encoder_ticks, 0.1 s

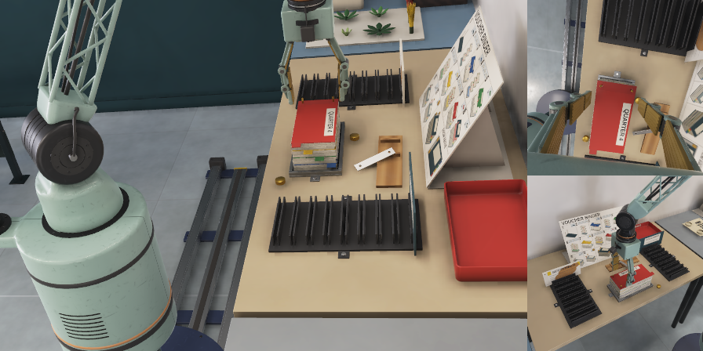R joints 51 26 118 0 36 -52, 431 -495 130, 0 0 -100, 2 -100 0, 116. Torso joints 12. Camera -1107 -678 942, 81 19 -56, 13 -98 -13
2628,2344,3394,2049,2452,1452,116,12

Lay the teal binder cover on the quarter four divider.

2657,2342,3392,2049,2457,1423,76,12
